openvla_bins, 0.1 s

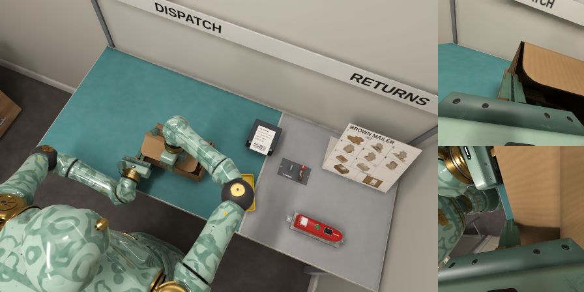R -173 81 1118, -19 64 75, 35 -66 66, 0. L -281 -3 1195, 32 -84 43, 95 29 -13, 2. Base. Camera 1235, 5 -37 -93

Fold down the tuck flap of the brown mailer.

128 128 128 128 128 128 0 128 128 128 128 128 128 38 128 128 128
